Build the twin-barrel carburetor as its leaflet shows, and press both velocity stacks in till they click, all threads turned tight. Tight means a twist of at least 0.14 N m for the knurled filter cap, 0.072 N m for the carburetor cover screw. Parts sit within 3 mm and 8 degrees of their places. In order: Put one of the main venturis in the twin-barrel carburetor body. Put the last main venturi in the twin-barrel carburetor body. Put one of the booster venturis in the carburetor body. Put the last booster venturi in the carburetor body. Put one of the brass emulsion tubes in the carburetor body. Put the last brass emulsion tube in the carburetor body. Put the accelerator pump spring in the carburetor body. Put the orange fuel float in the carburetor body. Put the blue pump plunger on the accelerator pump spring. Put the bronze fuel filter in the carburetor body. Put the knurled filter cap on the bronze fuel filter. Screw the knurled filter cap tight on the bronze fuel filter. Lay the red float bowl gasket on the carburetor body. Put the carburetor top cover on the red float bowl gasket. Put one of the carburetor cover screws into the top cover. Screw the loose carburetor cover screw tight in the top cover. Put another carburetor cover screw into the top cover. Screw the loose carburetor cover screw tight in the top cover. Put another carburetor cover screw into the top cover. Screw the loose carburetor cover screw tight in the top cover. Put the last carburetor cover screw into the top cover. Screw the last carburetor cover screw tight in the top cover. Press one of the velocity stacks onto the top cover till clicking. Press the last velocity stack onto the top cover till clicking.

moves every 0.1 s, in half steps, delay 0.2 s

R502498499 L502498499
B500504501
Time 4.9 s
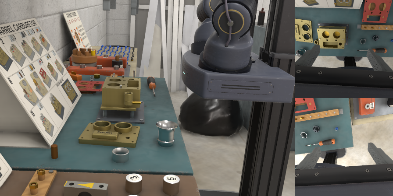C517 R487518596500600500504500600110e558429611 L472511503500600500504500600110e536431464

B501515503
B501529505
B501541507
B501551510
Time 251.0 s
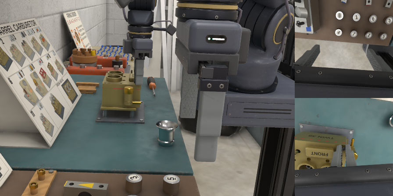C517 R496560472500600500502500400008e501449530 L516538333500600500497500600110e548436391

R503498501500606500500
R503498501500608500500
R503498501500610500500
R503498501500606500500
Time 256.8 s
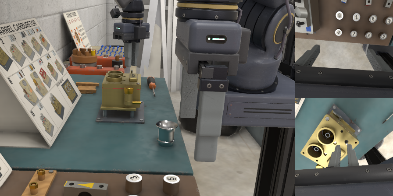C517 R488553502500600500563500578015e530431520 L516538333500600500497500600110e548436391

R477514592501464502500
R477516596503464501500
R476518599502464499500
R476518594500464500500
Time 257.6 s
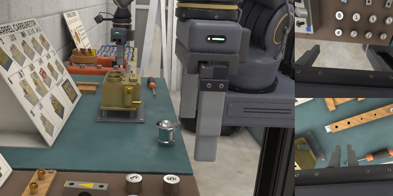C517 R477561543500600500512500599015e519436546 L516538334500600500497500600110e548436391

R482522581501464502500
R481522575501464502500
R483522570500462500500
R485522563502464499500
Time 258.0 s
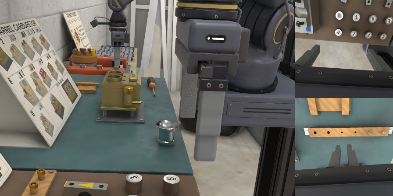C517 R472566561500600500483500599015e515442557 L516538334500600500497500600110e548436391

R487520553503464501500
R490520543501464502500
R493524535500472500500
R495524524500480500500
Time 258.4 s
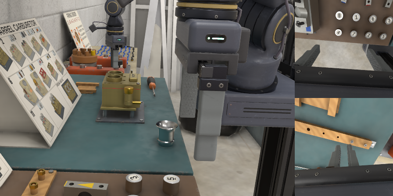C517 R469571573500600500456500590015e513447565 L516538334500600500497500600110e548436391

R498514512
hold
R503498501
hold
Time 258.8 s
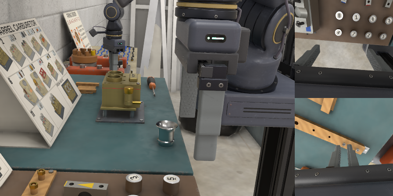C517 R468574576500600500448500586015e511450568 L516538334500600500497500600110e548436391

hold
hold
hold
R500498500
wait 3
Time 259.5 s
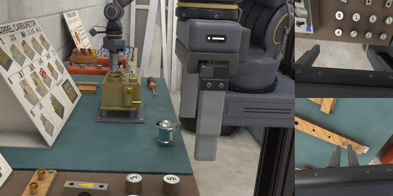C517 R468574576500600500449500586015e511450568 L516538334500600500497500600110e548436391

R503514501500498500507
R503530501
R503530501
R503522501
R501512502
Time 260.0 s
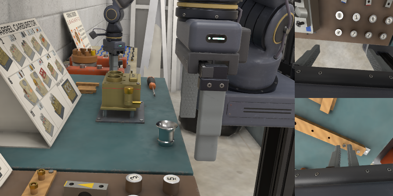C517 R468578576500600500448500585022e508453569 L516538334500600500497500600110e548436391

hold
hold
R502498499
hold
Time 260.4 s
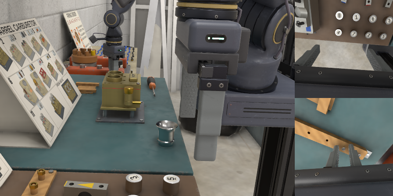C517 R468581576500600500448500585022e507454569 L516538334500600500497500600110e548436391

hold
hold
R503500501500500500479
hold
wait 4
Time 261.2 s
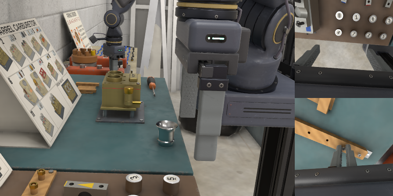C517 R468581576500600500448500585008e507454569 L516538334500600500497500600110e548436391

R500488500
R500470500
R500462494498494501500
R494466485498482501500
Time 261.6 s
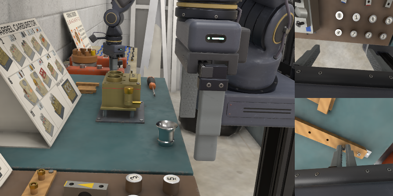C517 R468578576500600500448500585008e509452568 L516538334500600500497500600110e548436391

R490476476500472500500
R485482463500466500500
R483484453500464500500
R481480443500462500500
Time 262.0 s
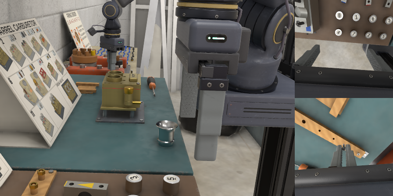C517 R466572571500600500433500574008e511450567 L516538334500600500497500600110e548436391

R482480436500462500500
R482478432500464500500
R484478424500462500500
R484476416498462501500
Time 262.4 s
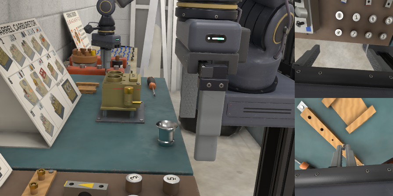C517 R461568557500600500414500552008e510448562 L516538334500600500497500600110e548436391

R488476414500464500500
R492476408500462500500
R496476406498462501500
R499474403498462501500
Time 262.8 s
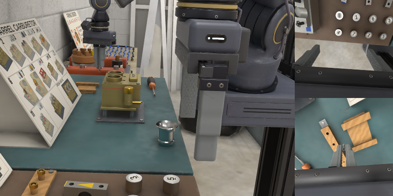C517 R458563537500600500403500525008e508446555 L516538334500600500497500600110e548436391

R503474408500464500500
R508476404500464500500
R512476404500464500500
R517478406500462500500
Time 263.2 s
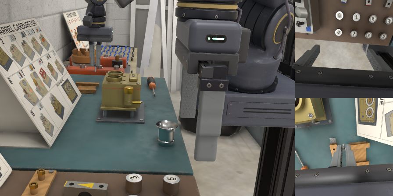C517 R458557516500600500400500496008e507445548 L516538334500600500497500600110e548436391

R520478412498462501500
R522480413498462501500
R525482420500464500500
R526484426500464500500
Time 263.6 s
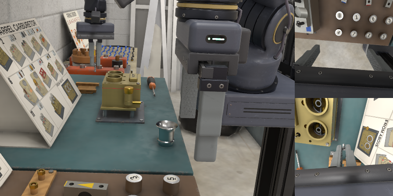C517 R462553495500600500405500468008e505445540 L516538333500600500497500600110e548436391

R527484430499462498500
R527486439497462499500
R528490447498462501500
R525492457500464500500
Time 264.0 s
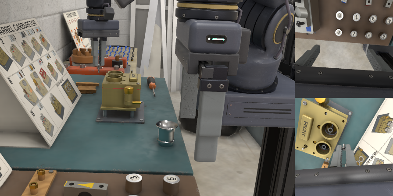C517 R468550480501600500419500442008e504446533 L516538333500600500497500600110e548436391

R521498467500470500500
R516506476500480500500
R510508487500468500500
R505504496498436501500
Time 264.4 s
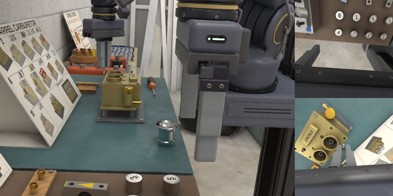C517 R472549472500600500433500425008e503447529 L516538333500600500497500600110e548436391

R503502501498416501500
R502502504500410500500
R501500502500406500500
R503500501500406500500
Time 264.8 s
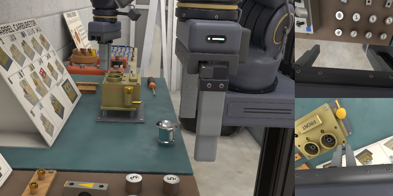C517 R473550471500600500484500401008e499450532 L516538334500600500497500600110e548436391

R503502503500408500500
R501502502500408500500
R501500502500430500500
R503500501500466500500
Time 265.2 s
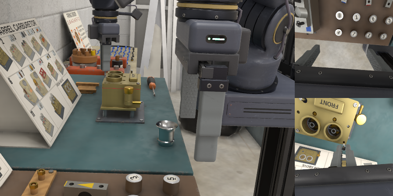C517 R473551471500600500553500415008e495455536 L516538333500600500497500600110e548436391

R503500503500492500500
hold
R501498502
R501502502
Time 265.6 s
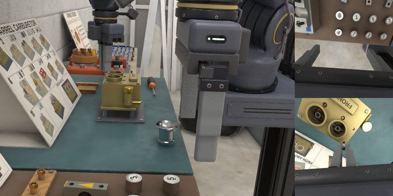C517 R473551471500600500565500424008e495456537 L516538333500600500497500600110e548436391

R503508501
R503512501
R501510502
R501506502
R503502501
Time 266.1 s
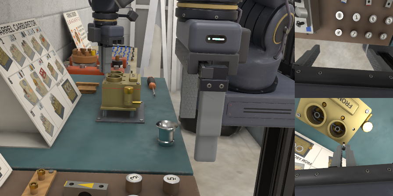C517 R473553471500600501565500424008e494457536 L516538333500600500497500600110e548436391

R503500501
hold
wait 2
R503502503
R503504503
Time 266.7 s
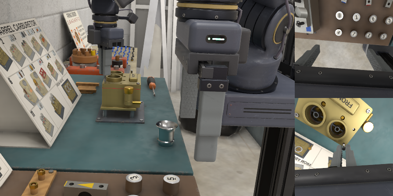C517 R473554471500600500565500424008e494457536 L516538333500600500497500600110e548436391

R501506502
R501506502
R501504502
hold
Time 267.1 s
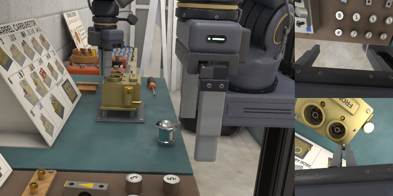C517 R473555471501600500565500424008e493458536 L516538333500600500497500600110e548436391

R503500501
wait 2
R501504502
R501510502
hold
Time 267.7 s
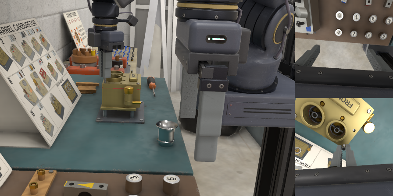C517 R473556471500600500565500424008e493458535 L516538333500600500497500600110e548436391

hold
hold
hold
R503500503
R503502503
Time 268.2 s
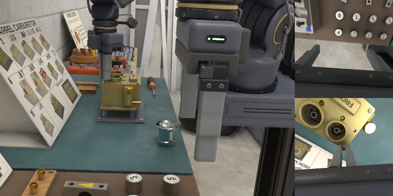C517 R472557471500600500565500424008e492459535 L516538333500600500497500600110e548436391

R501504502
R501504502
R503504501
R503504503
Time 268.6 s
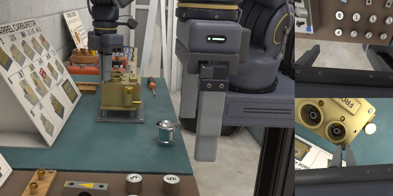C517 R472558471500600500565500424008e492459535 L516538333500600500497500600110e548436391

hold
hold
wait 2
R501500502
R501502502
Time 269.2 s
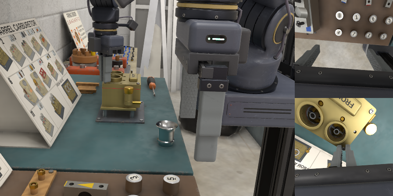C517 R473559471500600500565500424008e492459535 L516538333500600500497500600110e548436391

R503502501
R503502501498500501500
hold
hold
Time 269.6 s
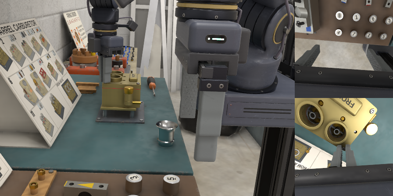C517 R473559471500600500565500424008e492459535 L516538334500600500497500600110e548436391

R503502501500544500500
R503502501500590500500
R503502501500610500500
R503502501498610501500
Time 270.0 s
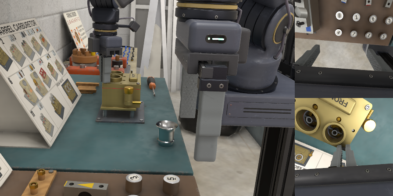C517 R472559471500600500537500407008e493457533 L516538334500600500497500600110e548436391

R503502501498608501500
R503502501500608500500
R503502501500608500500
R503502501500608500500
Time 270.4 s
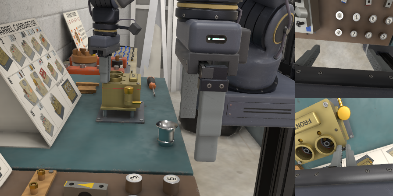C517 R472559471500600500456500410008e498452528 L516538333500600500497500600110e548436391

R503502501500608500500
R503502501500610500500
R503502501500610500500
R503502501500608500500
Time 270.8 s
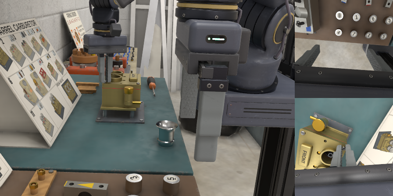C517 R473559471500600500404500471008e502448521 L516538333500600500497500600110e548436391

R503502501500608500500
R503502501498608501500
R503502501498608501500
R503502501500608500500e527492456
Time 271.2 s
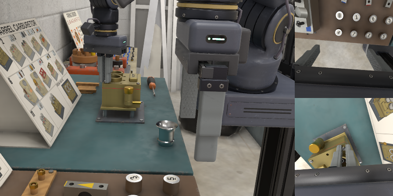C517 R473559471500600500414500550008e507445515 L516538333500600500497500600110e548436391

R503502501500610500500
R503502501500612500500
R503502501500610500500
R503502501500608500500
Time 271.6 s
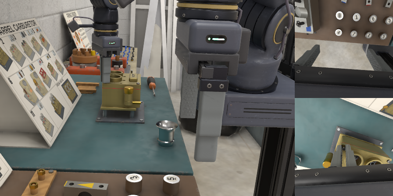C517 R473559471500600500478500598008e513443506 L516538333500600500497500600110e548436391

R503502501500608500500
R503502501500612500500
R503502501500610500500
R503502501500608500500
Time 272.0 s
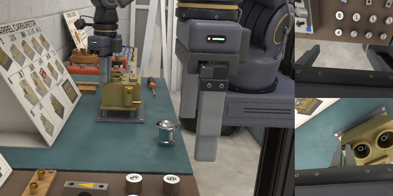C517 R473559471500600500558500582008e519443498 L516538333500600500497500600110e548436391

R503502501500608500500
R503502501500610500500
R503502501500612500500
R503502501500608500500
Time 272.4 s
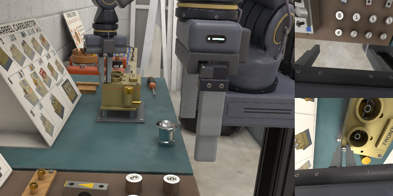C517 R473559471501600500599500514008e525445490 L516538333500600500497500600110e548436391

R503502501500610500500
R503502501500608500500
R503502501500608500500
R503500501500600500500
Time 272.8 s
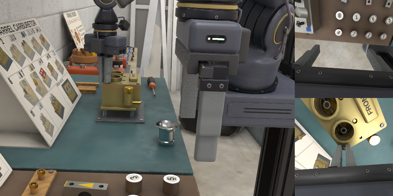C517 R473559471500600499577499436008e530449481 L516538333500600500497500600110e548436391

R503500501500562500500
R503500501500522500500
hold
hold
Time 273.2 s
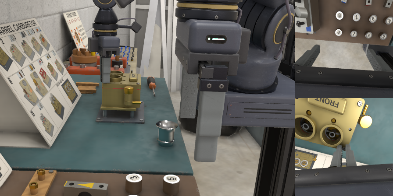C517 R473559471500600500539499408008e533451476 L516538333500600500497500600110e548436391

R503500501500500500510
R503500501500500500505
hold
hold
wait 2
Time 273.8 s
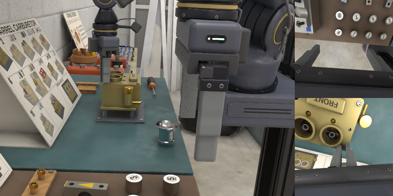C517 R473560471500600500539500408013e534452476 L516538333500600500497500600110e548436391

R501492502
R501480502
R503478501500476500500
R503488501500432500500
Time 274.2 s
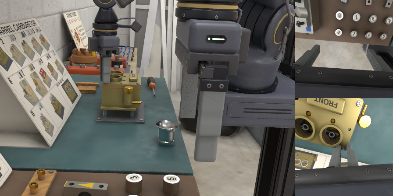C517 R473558471500600500539500408013e534451476 L516538333500600500497500600110e548436391

R501496502500402500500
R501498502500394500500
R501498502500394500500
R501498502500394500500
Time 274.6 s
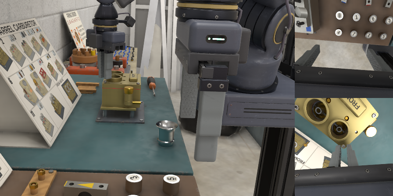C517 R473556471501600500587500451013e531446483 L516538333500600500497500600110e548436391

R503500503500394500500
R503500503498394501500
R501498502498392501500
R501498502500394500500
